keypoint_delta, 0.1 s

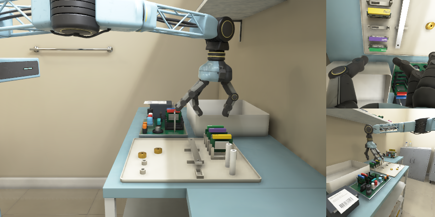R 176 198 939, -3 100 0, -100 -3 0, 68, tips 0 -47 175, 30 124 157, 0 45 178, -30 122 159. Camera 321, 0 20 98, 100 0 0

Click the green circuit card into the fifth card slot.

R507513486507500500498501500t500500500i500500501m500501500r500503497
